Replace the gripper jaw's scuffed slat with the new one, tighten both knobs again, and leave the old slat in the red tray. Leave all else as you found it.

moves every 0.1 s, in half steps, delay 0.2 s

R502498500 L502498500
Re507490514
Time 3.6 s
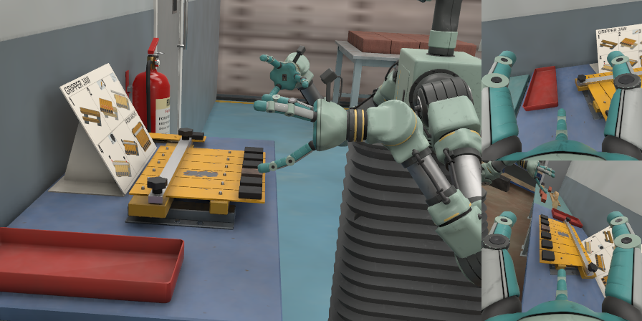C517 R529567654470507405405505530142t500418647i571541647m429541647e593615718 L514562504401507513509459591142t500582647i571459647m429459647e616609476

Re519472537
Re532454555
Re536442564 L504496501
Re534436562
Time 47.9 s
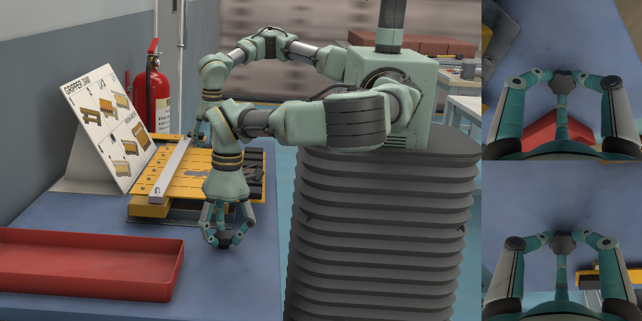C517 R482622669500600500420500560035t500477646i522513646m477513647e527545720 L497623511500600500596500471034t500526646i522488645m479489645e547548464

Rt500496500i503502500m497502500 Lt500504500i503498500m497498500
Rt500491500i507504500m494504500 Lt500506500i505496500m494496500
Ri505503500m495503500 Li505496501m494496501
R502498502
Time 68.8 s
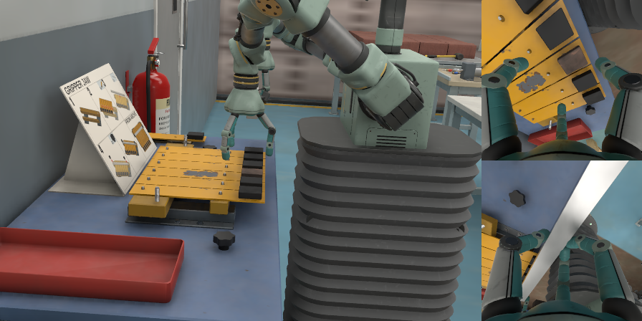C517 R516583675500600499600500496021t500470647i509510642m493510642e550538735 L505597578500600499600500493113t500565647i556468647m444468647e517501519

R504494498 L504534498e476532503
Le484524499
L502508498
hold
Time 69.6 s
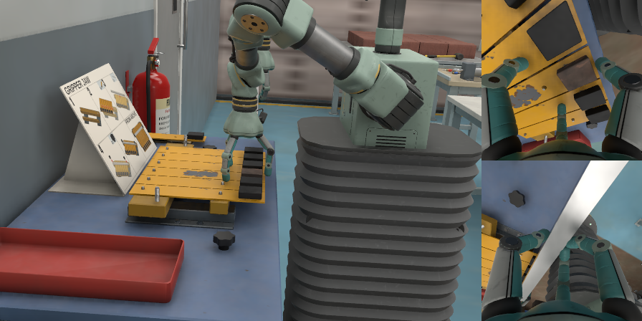C517 R516583675500600499600500496021t500470647i509510642m493510642e550538735 L505608578500600500600500496113t500565647i556468647m444468647e511508521

hold
R502492494 L500498496
hold
hold
R502494496 L502498496
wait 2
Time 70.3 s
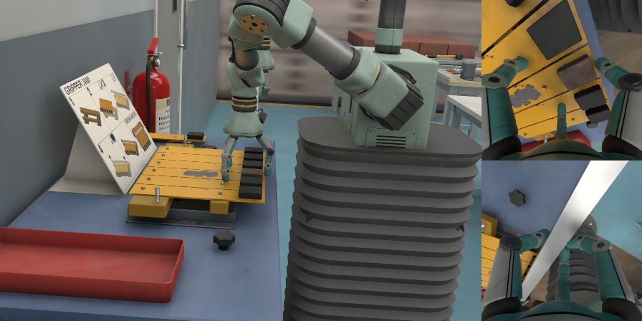C517 R516583674500600499600500496021t500470647i509510642m493510642e549538735 L505608578500600500600500496113t500565647i556468647m444468647e512508521

L504502496500500502500
Lt500494500i497502500m503502500
L504504496500500504500t500493500i496502500m504502500
Lm504502500
Lt500503500i496502500m504502500
L502498498i496502500m504502500
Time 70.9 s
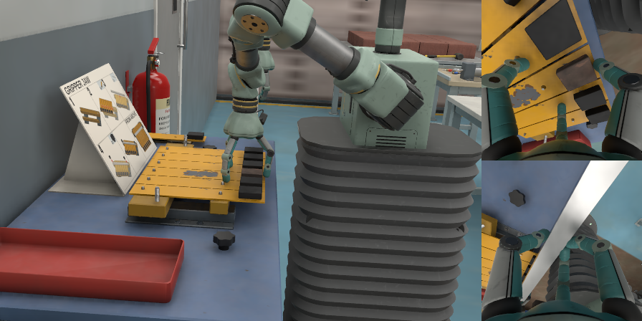C517 R516583674500600499600500496021t500470647i509510642m493510642e549538735 L505609577499600500600501496107t500560647i554469647m446469647e511508521

Li496502500m504503500
Li496502500m504503500
Li496503500m504503500
Li496503500m504502500
L502496498500500502500i496503500m504502500
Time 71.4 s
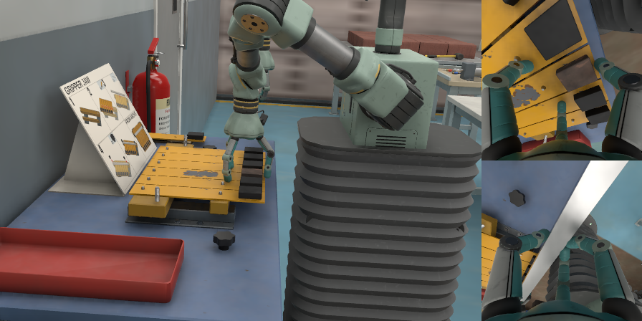C517 R516583674500600499600500496021t500470647i509510642m493510642e549538735 L505609577498600500600502496100t500563647i548472647m452472647e511508521

Li496502500m504502500
Li496502500m504502500
Li496502500m504502500
Li496503500m504502500
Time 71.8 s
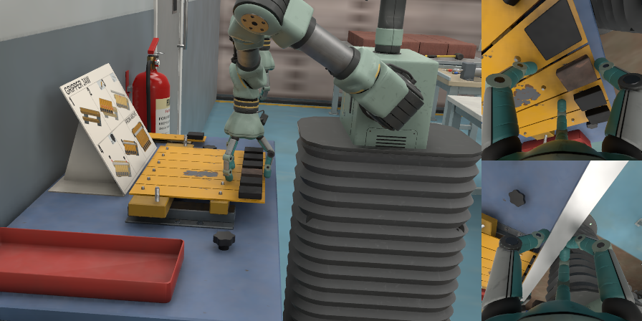C517 R516583674500600499600500496021t500470647i509510642m493510642e549538735 L505609577498600500600502496093t500563647i544475647m456475647e512508521

Li496503500m504502500
Li496503500m504502500
Li495502500m504503500
L504498498500500502500i495502500m504503500
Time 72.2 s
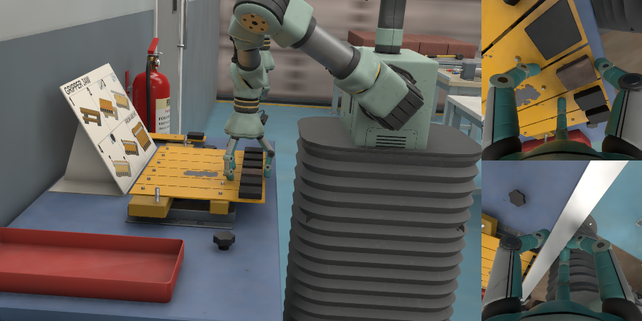C517 R516583674500600499600500496021t500470647i509510642m493510642e549538735 L505609577498600500600502496087t500563647i539478647m461477647e512508521

Li495502500m504503500
Li495503500m505502500
Li495503500m505502500
Li495503500m505502500
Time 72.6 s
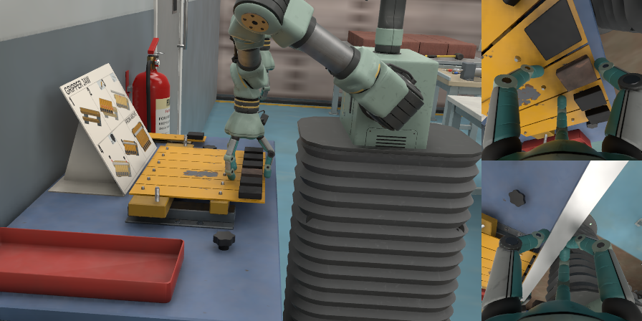C517 R516583674500600499600500496021t500470647i509510642m493510642e549538735 L506609577497600500600503496079t500563647i534480647m465480647e512508522

Li495503500m504503500
Li495503500m504503500
L500498498500500498500i495503500m504503500
L500500498500500496500i495503500m505502500
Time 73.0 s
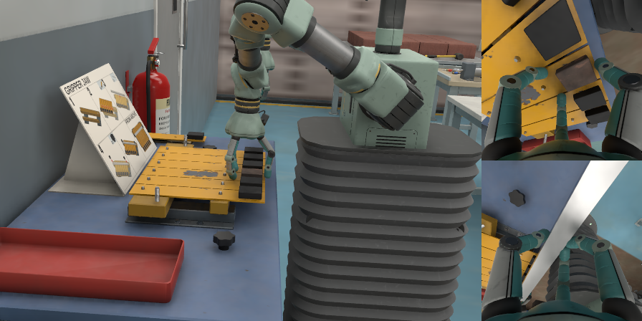C517 R516583674500600499600500496021t500470647i509510642m493510642e549538735 L506609577497600500600503496071t500563647i528484647m471483647e512507522

Li495503500m505502500
L502500498500500494500i495503500m505502500
L502500498i495503500m504503500
L502500498500500494500i495503500m504503500
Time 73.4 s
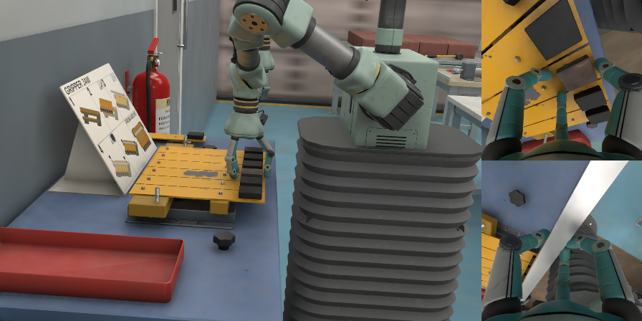C517 R516583674500600499600500496021t500470647i509510642m493510642e549538735 L505609577499600500600501496062t500563647i522487647m476486647e511508521

L502502498i495503500m504503500
L502502496500500496500i495503500m505503500
L502502496500500496500i495503500m505503500
L504502496500500496500i496503500m505503500
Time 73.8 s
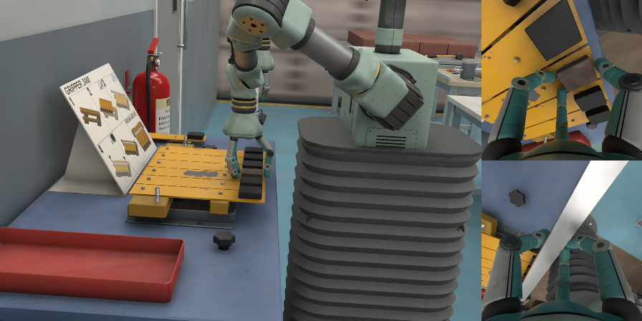C517 R516583674500600499600500496021t500470647i509510642m493510642e549538735 L505609578501600500600499496054t500563647i517490647m481489647e511509521

Li496503500m504503500
Li496503500m504502500
Li496502500m504502500
Li496503500m504502500
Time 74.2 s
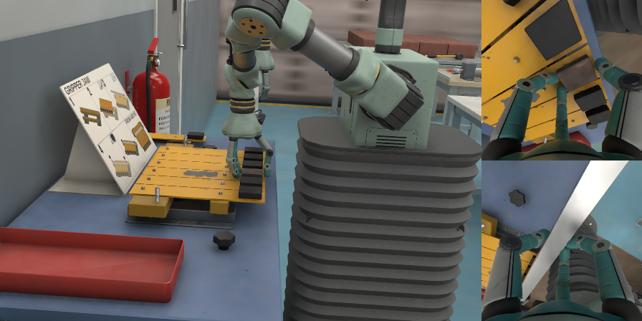C517 R516583674500600499600500496021t500470647i509510642m493510642e549538735 L505609578503600500600497496046t500563647i511493646m486492646e511509521

Li496503500m504502500
Li496503500m504503500
Li500501500m504503500
Lm505503500
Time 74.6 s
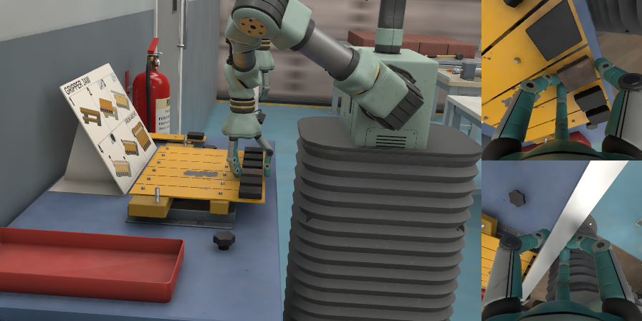C517 R516583675500600499600500496021t500470647i509510642m493510642e549538735 L505609578503600500600497496040t500563647i508495647m490494647e511509521

Lt500492500i495503498m504503498
L504504496t500481499i484509490m514509490
Lt500471497i472516479m524515479
Lt500464494i467520469m531519469
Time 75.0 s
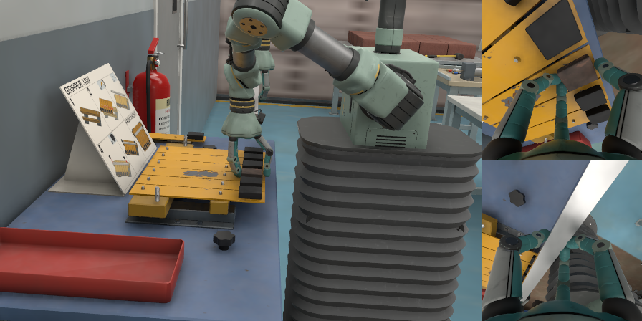C517 R516583674500600499600500496021t500470647i509510642m493510642e549538735 L505609578503600500600497496037t500562647i508495647m494495647e511509520

hold
L502500496500500502500t500464493i467520469m531519470
L504496498500500508500t500465494
L504490498499500512500
L502482498499500512500
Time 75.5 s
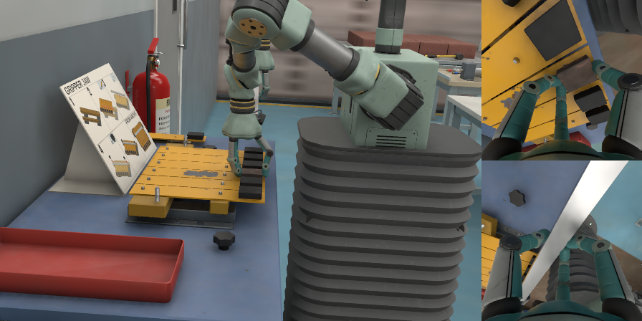C517 R516583674500600499600500496021t500470647i509510642m493510642e549538735 L505609578503600500600497495031t500557646i505496646m495496646e511510520

L502470498
L502456498502500506500
L502440498
L502422498
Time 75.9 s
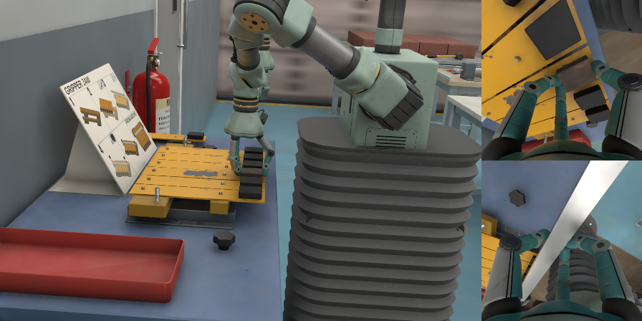C517 R516583674500600499600500496021t500470647i509510642m493510642e549538735 L505608578498600499600501495031t500557646i505495647m495495646e512507521

L502416498
L502424498
L502446498
hold
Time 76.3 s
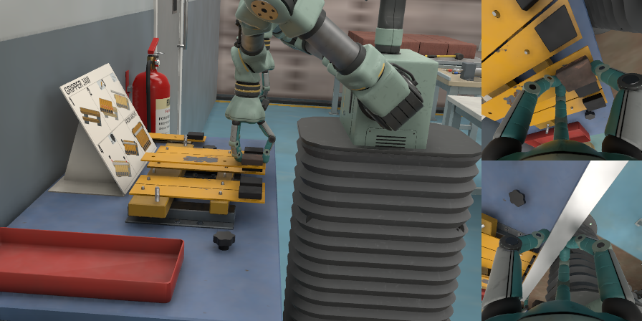C517 R516583674500600499600500496021t500470647i509510642m493510642e549538735 L505598577497600500600503495031t500556646i505495647m495495646e518501519

L502484498
hold
hold
hold
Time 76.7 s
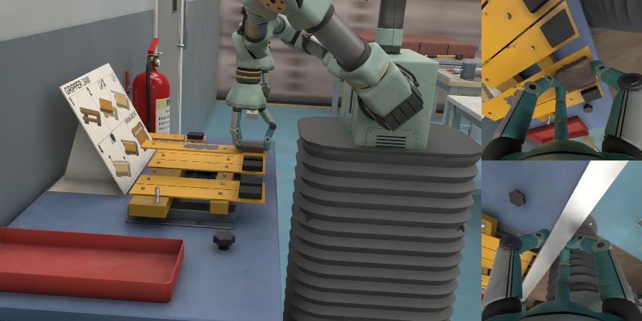C517 R516583674500600499600500496021t500470647i509510642m493510642e549538735 L505592578497600500600503495031t500556646i505495647m495495646e521498518

L495494480
L484494461
L471494435
L459496416e510546414
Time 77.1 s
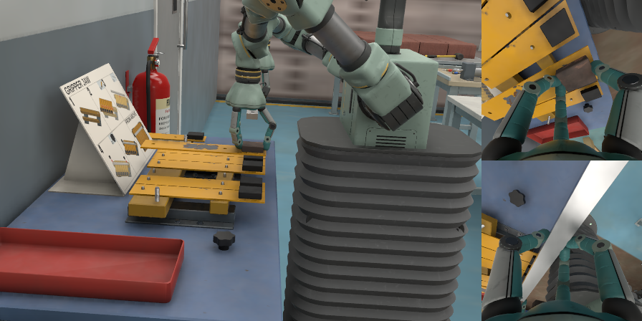C517 R516583675500600499600500496021t500470647i509510642m493510642e549538735 L505592577497600500600503495031t500556646i505495647m495495646e521498517

L450494398e514564395
L443496383502500504500
L437494375e529578389
L437494371e534572401
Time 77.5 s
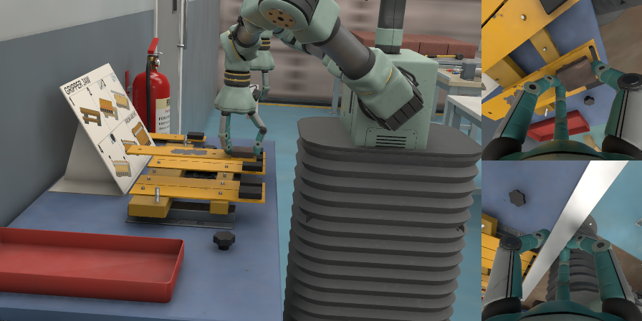C517 R516583674500600499600500496021t500470647i509510642m493510642e549538735 L498592563498600500600502495031t500556646i505495647m495495646e523504504

L437492373e531566419
L437494373500500502500
L437494373e526560443
L437494373e522558451
